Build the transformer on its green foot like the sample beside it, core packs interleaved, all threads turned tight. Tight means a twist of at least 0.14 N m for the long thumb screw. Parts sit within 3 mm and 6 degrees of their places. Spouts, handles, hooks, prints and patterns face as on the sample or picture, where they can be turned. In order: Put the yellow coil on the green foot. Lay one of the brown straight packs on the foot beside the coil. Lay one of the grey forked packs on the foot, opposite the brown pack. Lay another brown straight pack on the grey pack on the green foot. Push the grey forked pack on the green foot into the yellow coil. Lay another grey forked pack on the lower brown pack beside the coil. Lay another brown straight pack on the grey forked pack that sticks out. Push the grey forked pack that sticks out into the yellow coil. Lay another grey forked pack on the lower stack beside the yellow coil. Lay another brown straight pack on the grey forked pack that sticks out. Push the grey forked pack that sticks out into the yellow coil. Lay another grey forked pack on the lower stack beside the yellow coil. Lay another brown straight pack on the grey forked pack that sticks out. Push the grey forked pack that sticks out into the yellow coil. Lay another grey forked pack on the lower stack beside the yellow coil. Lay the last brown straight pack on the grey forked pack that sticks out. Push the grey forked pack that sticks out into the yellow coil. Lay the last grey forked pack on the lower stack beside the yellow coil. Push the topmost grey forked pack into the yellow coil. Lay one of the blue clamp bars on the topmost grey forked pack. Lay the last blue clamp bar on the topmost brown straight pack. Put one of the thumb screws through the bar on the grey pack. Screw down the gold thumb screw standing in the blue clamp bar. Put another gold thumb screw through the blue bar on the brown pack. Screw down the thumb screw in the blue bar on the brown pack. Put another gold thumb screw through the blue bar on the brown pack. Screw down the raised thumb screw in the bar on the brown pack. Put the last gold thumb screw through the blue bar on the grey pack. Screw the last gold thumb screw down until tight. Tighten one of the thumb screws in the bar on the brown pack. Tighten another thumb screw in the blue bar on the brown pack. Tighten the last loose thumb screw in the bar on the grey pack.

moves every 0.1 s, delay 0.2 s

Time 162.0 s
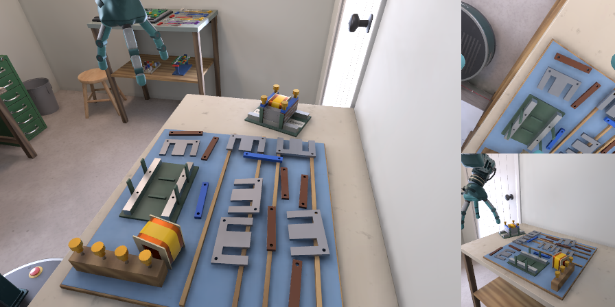C539 R443559406500600500599500486148t500416653i573542653m427542653e406487369

hold
B500500503
B500500511
B500500523
R499500501 B500500535
B500500546
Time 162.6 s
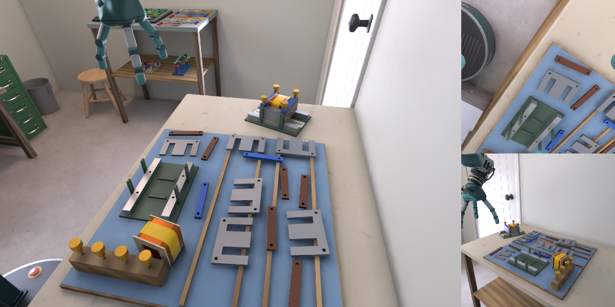C539 R442559408500600500599500488148t500416653i573542653m427542653e406487370

R499500502 B500500555
B500500563
B500500570
R499500500 B500500576
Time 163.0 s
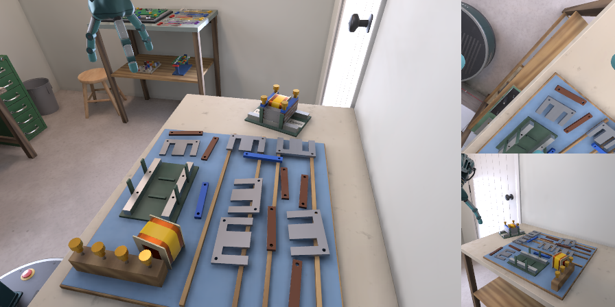C539 R432559422500600500600500499148t500416653i573542653m427542653e400487381

B500500580
B500500583
B500500584
B500500583
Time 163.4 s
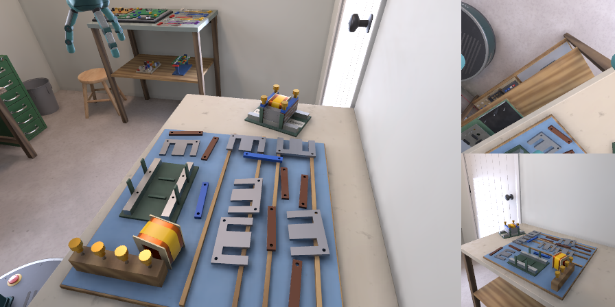C539 R409559445500600500598500520148t500416653i573542653m427542653e386487398

B500500580
B500500576
B500500570
B500500562
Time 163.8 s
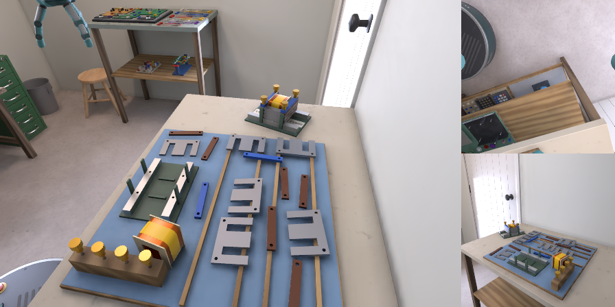C539 R375559465500600500589500546148t500416653i573542653m427542653e368487412

B500500553
B500500543
R502499500 B500500533
B500500522
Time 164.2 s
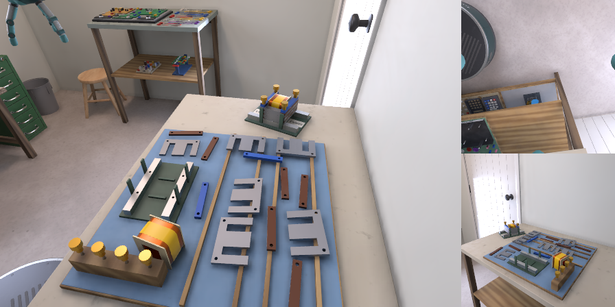C539 R350559473500600500580500560148t500416653i573542653m427542653e351487420

B500500511
R502500499 B505500503
B517500499
B532500499
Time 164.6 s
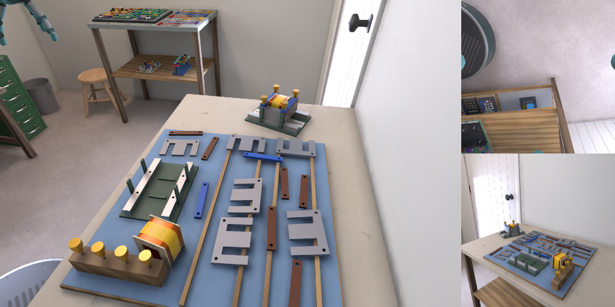C539 R342559475500600500576500565148t500416653i573542653m427542653e345486423

B545500499
B555500500
B561500500
B564500500
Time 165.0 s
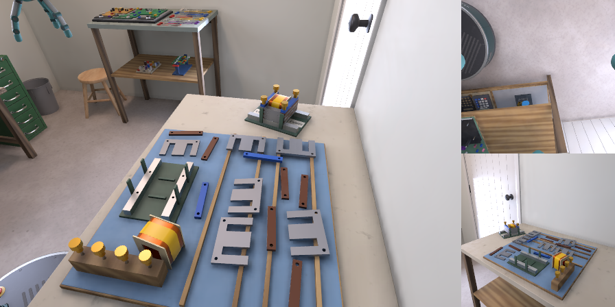C539 R353558483500600500576499564148t500416653i573542653m427542653e354486430

B563500500
B559500500
B551500501
B540500500
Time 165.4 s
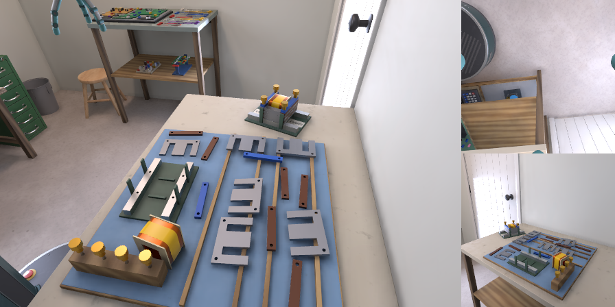C539 R371559499500600500577500564148t500416653i573542653m427542653e373486446

R498499499 B527500500
B513500500
B502500496
B498500487
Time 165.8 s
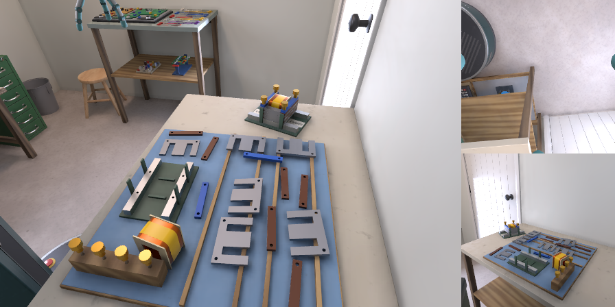C539 R385559511500600500576501564148t500416653i573542653m427542653e387486458

B499500476
R502500500 B500500465
R505502502 B500500455
B500500446
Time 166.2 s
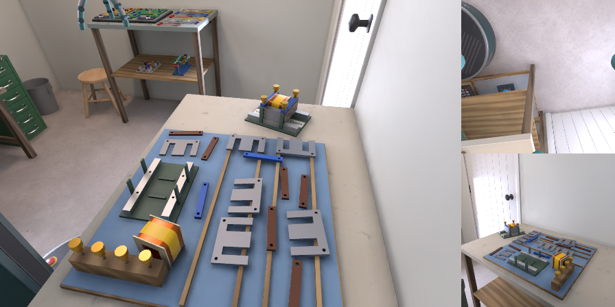C539 R390558508500600500579500561148t500416653i573542653m427542653e390486457

R501500499 B501500438
B501500432
B500500426
R501500500 B499500421
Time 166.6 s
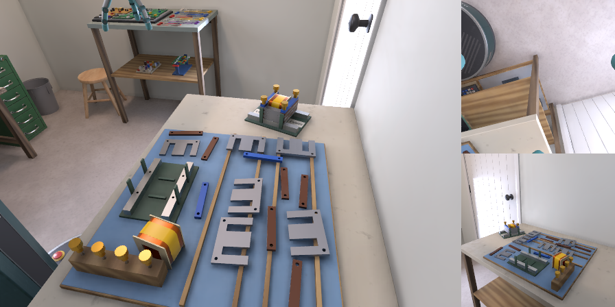C539 R415559502500600500588500548148t500416653i573542653m427542653e404486451

B500500417
B500500415
R500499499 B500500415
B500500416
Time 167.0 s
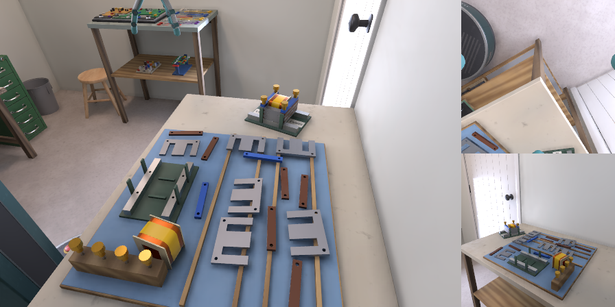C539 R441559488500600500596500529148t500416653i573542653m427542653e422486439

B500500419
B500500422
B500500427
B500500432
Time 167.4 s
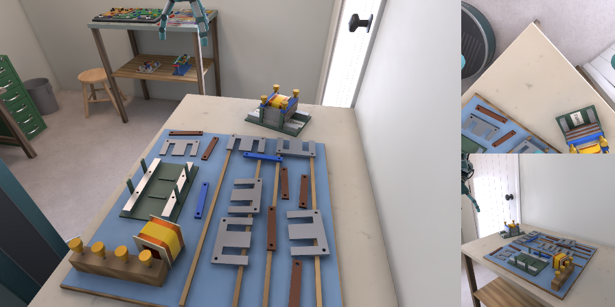C539 R471559461500600500600500503148t500416653i573542653m427542653e439486421

B500500440
B500500448
R499500501 B500500458
B500500468
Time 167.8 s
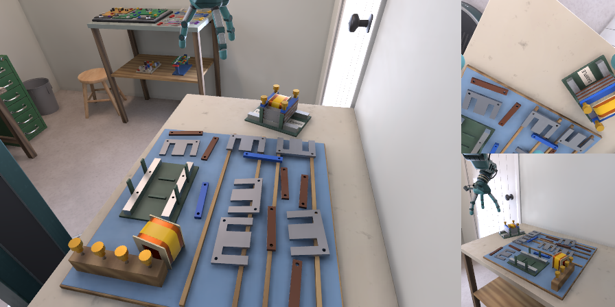C539 R487559438500600500599500484148t500416653i573542653m427542653e449486404

B500500478
R500500501 B500500488
R499500502
hold
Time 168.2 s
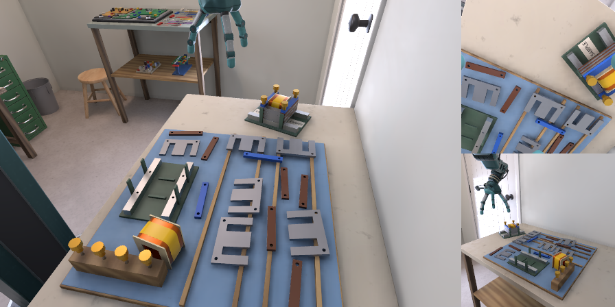C539 R493559426500600500597500475148t500416653i573542653m427542653e452486395

hold
hold
hold
R500499500
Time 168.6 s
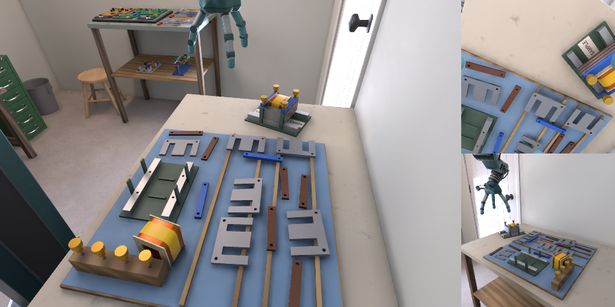C539 R493559427500600500597500475148t500416653i573542653m427542653e452486394

R500495500e500495500
R500487500e500487500
R500478500e500480500
R499473499e500476500
R499472499e500474500
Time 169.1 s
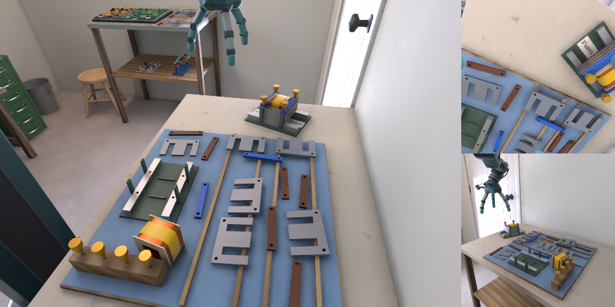C539 R493556427500600500597500475148t500416653i573542653m427542653e452484394

R500473500e500475500
R500475500e500476500
R499478500e500477500
R499483500e500478500
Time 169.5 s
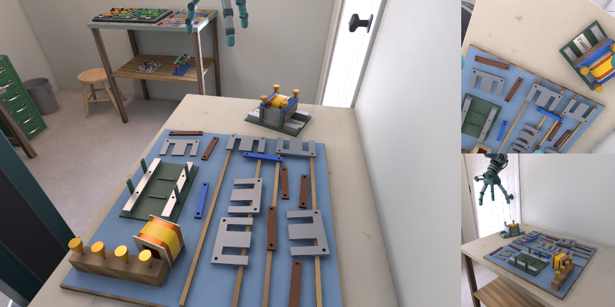C539 R493545427500600500597500475148t500416653i573542653m427542653e452473394

R499490500e500486500
R500497499
hold
hold
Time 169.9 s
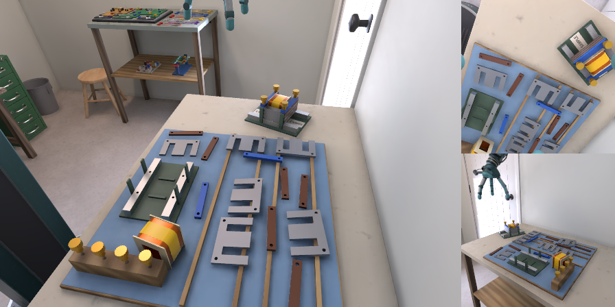C539 R493538427500600500597500475148t500416653i573542653m427542653e452465394

hold
R509500504503500495500t500501500i499500500m501500500e499513498
R518500508506500490500t500507500i494497500m506497500e495525497
R522500509507500487500t500512500i490494500m510494500
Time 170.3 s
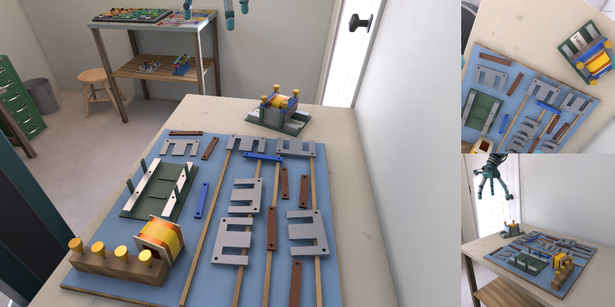C539 R493538427500600500597500475148t500416653i573542653m427542653e452465394

R522500507508500486500t500511500i490494500m510494500
R524500504508500485500t500509500i491495500m509495500
R527502498508500486500t500506500i491495500m509495500
R526506479504500490500t500505500i497498500m503498500
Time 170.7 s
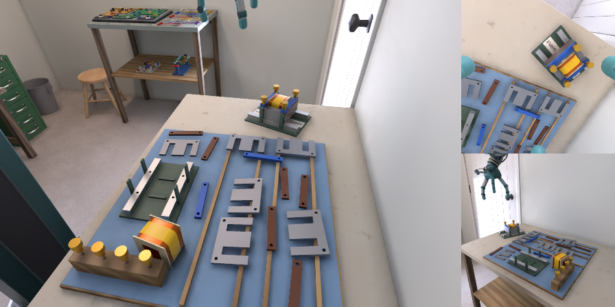C539 R502538430516598509596486475129t500427653i563537653m437537653e449476392

R523512458499500494500t500505500i497498500m503498500
R519516446497499497500t500502500i500500499m500500499
R515518443496499498500t500504501i487492500m513492500
R512520443495499498500t500498500i499499500m501500500
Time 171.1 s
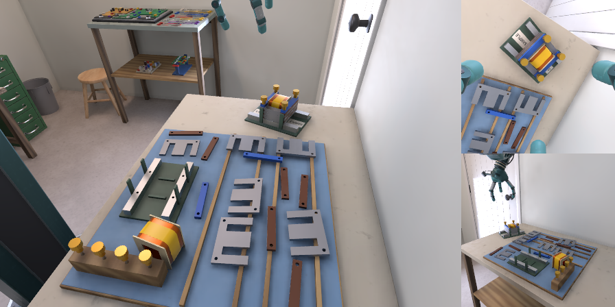C539 R512540422531594514593474474115t500434653i557533653m443533653e449482386

R509521443495498498500t500502499i498499500m502499500
R506520444495498499500t500502499i504502500m496502500
R504520443495498499500
R502520443495497499500
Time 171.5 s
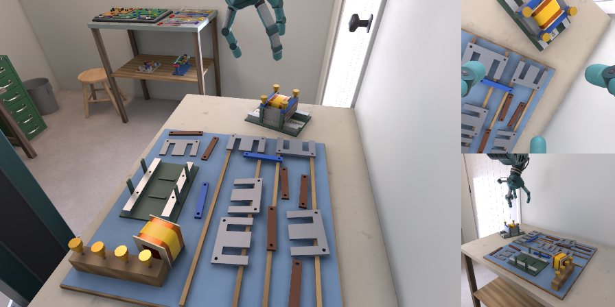C539 R518548399533594510593470477106t500435653i552530653m448530653e451486375

R499521442494497499500
R496521443494497499500
R495520443494496499500
R492520443493495500500
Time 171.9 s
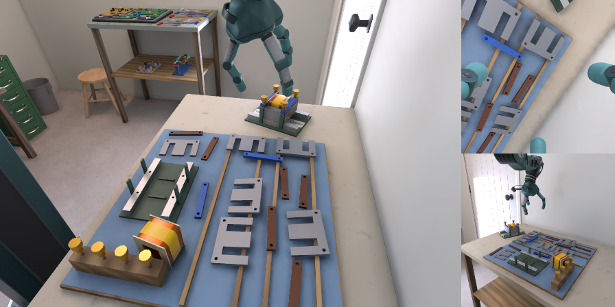C539 R518557375534594504593467483107t500438652i553531653m447531653e450490364

R490520444493494500500
R488520445493493501500
R485520445492492501500
R479519447492491504500
